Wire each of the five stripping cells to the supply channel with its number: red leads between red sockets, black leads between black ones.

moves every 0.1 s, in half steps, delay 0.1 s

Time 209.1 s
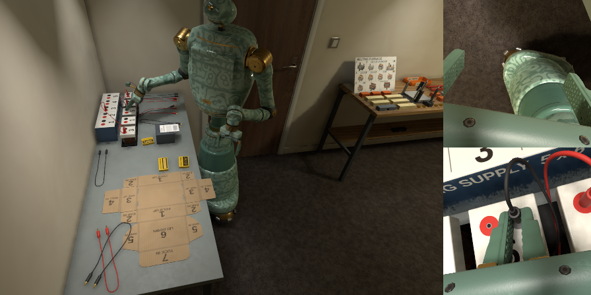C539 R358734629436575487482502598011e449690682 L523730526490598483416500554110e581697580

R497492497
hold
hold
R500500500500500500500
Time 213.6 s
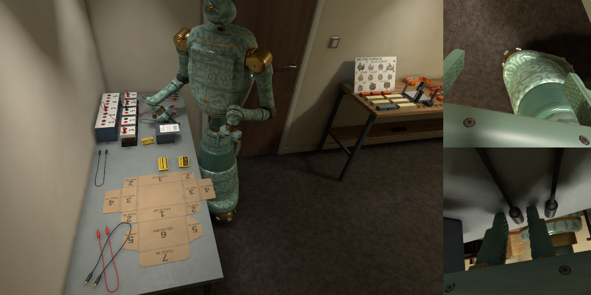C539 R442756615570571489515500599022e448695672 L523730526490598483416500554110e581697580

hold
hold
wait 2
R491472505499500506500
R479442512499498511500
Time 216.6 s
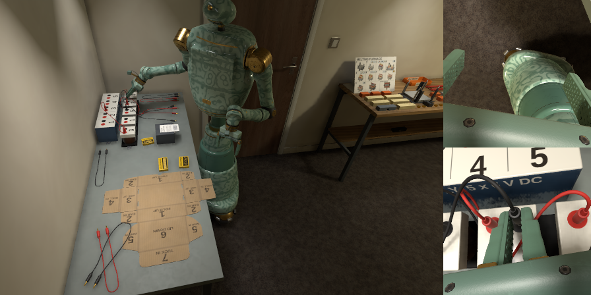C539 R352727657433571477467499594011e456682695 L523730526490598483416500554110e581697580

R499516496
R500510500
R501510502
R501510502
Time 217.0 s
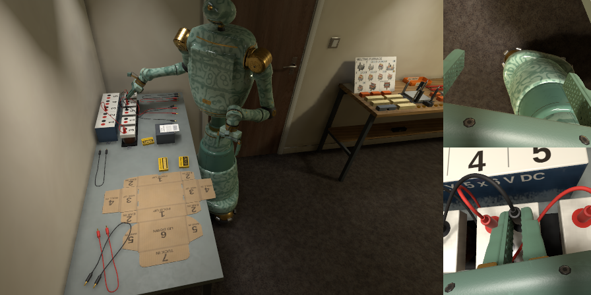C539 R352730656433571477467499594011e456683694 L523730526490598483416500554110e581697580

R500508500
hold
hold
hold
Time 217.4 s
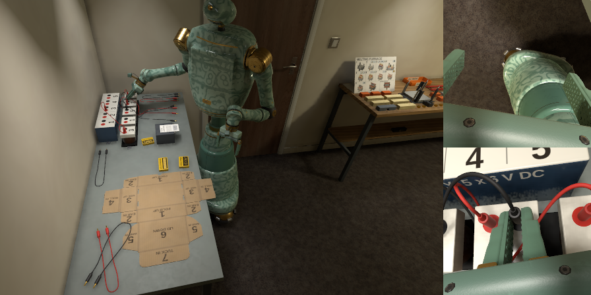C539 R352731656433571477467499594011e456683694 L523730526490598483416500554110e581697580

R500514500
R500526500
R500530500
R499530498502500499500
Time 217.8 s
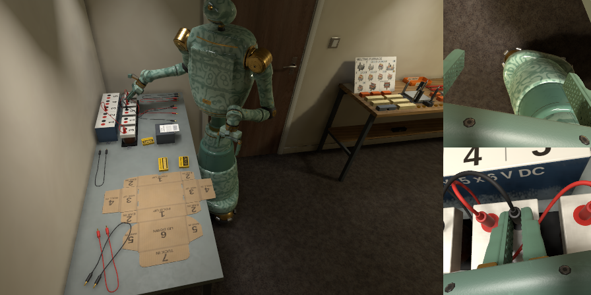C539 R352733656433570477467499594011e456683693 L523730526490598483416500554110e581697580

R500526500
R500524500
R500516500
R500508500
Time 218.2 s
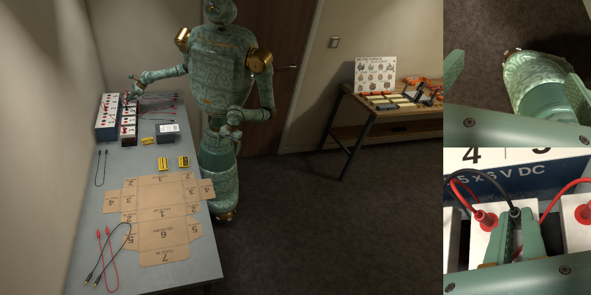C539 R352734656431569477467499594011e457684692 L523730526490598483416500554110e581697580

R500504500
R500500500
R500498500
hold
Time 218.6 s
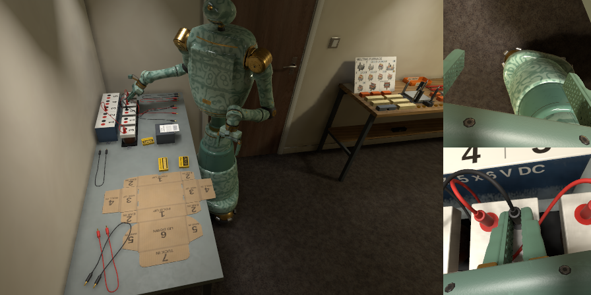C539 R352733656433570477467499594011e456684693 L523730526490598483416500554110e581697580

hold
hold
R500498500500500500521
R500500500
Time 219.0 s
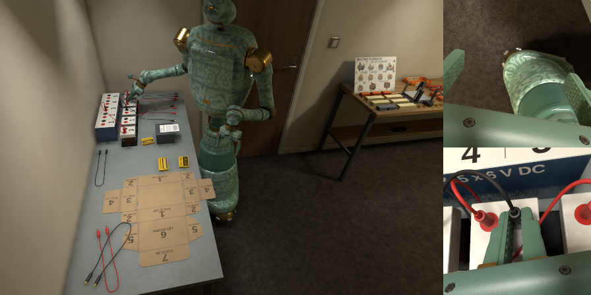C539 R352733656433571477467499594011e456684693 L523730526490598483416500554110e581697580

hold
hold
R504496502
R525480508
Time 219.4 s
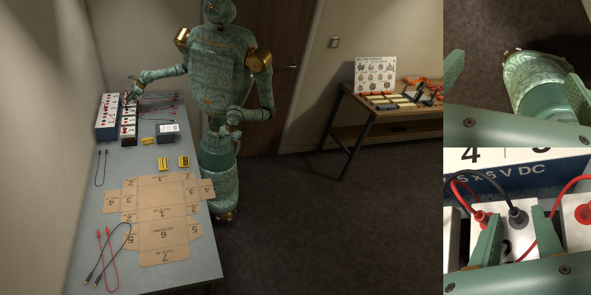C539 R352733656433571477467499594032e456684693 L523730526490598483416500554110e581697580

R549462519502502499500
R569452537507504484500
R573454552516506469500
R558468559528508459500
